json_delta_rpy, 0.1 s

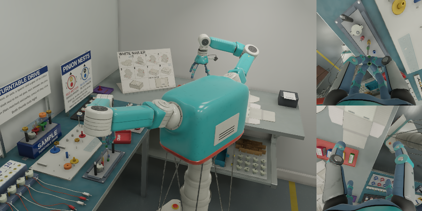R 340 -375 243, 1 1 -100, 0 100 1, 126, tips 0 -73 123, 72 0 123, 0 72 123, -72 0 123. L 269 399 112, 1 0 -100, 77 64 1, 6, tips 0 10 122, 9 0 122, 0 -9 122, -10 0 122. Base. Camera -705 1066 925, 62 -64 -46, -70 -71 5

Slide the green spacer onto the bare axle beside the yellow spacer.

{"left": {"position": {"x": -1.1, "y": -1.5, "z": -0.7}, "rotation": {"roll": -0.2, "pitch": 0.1, "yaw": 0.0}, "grip": 0.00}}
